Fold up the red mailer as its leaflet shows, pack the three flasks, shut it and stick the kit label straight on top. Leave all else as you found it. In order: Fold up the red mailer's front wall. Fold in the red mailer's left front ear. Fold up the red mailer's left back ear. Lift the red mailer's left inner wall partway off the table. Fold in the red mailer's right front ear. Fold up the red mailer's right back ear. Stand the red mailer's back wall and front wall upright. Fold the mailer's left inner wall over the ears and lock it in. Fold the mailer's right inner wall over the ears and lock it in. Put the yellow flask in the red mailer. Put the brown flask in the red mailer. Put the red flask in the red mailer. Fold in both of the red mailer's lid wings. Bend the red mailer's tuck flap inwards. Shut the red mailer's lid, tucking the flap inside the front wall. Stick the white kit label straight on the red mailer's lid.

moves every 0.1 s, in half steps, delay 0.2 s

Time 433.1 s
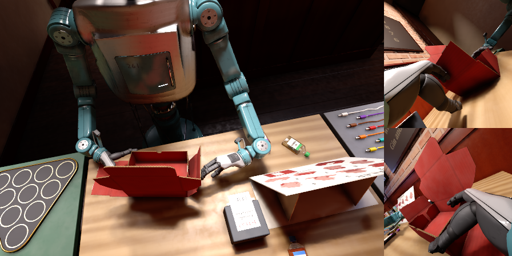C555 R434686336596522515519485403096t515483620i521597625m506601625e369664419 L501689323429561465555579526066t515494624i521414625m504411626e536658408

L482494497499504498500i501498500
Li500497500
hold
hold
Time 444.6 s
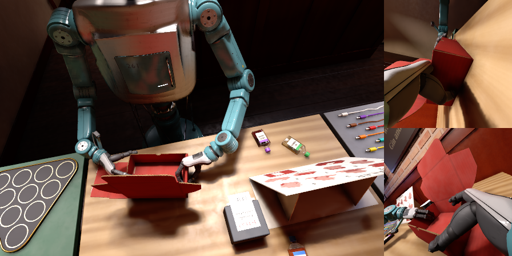C555 R434686334596523514518485403096t515485621i521609623m505609624e369664417 L485699322470576443593536499015t514465623i521436625m504434626e543656413

L503524501496502500500
L503526501496504493500
Rm496500500 L501528502496504486500
L500528500495502484500
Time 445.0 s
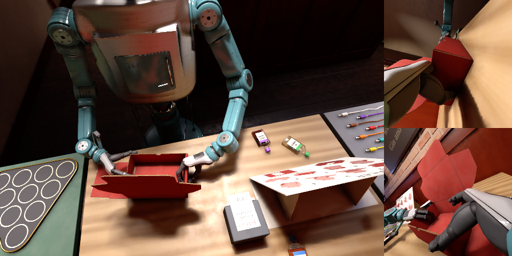C555 R434686334596522514518484403096t515484621i521609623m504610624e369664418 L485699323470576443593537501015t514465623i521436625m504434626e543656413

L498528501494502483500t506469484i500521491
L498528501495500484500
L498528501495500489500
Rt501503501 L499528503
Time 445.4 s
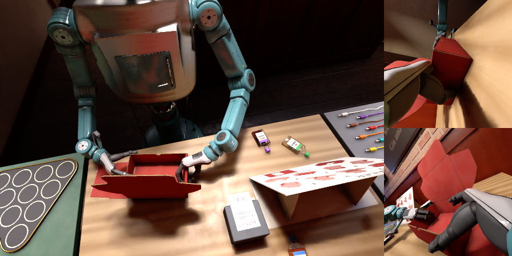C555 R434686334596522514518484403096t515484621i521609623m504610624e369664418 L485699322476579443596528499014t515464623i522435625m504434626e544655412

hold
Rm497499500 L499528503497498495500
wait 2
R502508499 L500520504497496499500
R501508502t501502501 L503512505497496502500
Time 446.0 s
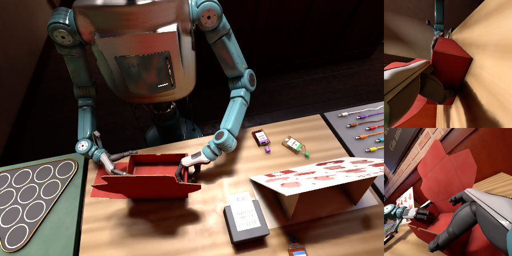C555 R434686334596522514518484403096t515485621i521609623m504609624e369664418 L485699322477579443596527498014t516464623i522435624m504434626e544655412

L503508505497496507500
L503508505496498509500
L503506505497498511500
Rt501502500 L505506504498500513500
